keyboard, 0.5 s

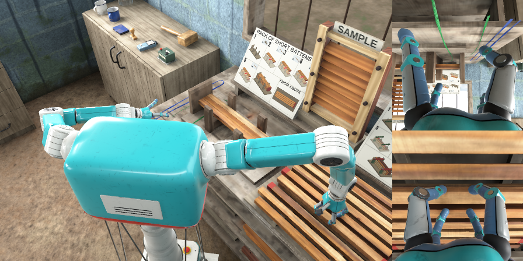R 435 1209 717, -1 100 1, 13 -1 99, 57, tips 0 -35 123, 35 0 123, 0 35 123, -35 0 123. L -251 1162 1240, 61 64 46, -79 54 30, 100, tips 0 57 123, 90 0 114, 0 -57 123, -90 0 114. Base. Camera 2093, -4 71 70, 100 6 0

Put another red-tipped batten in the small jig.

R> a3 f16 s3 L> x1
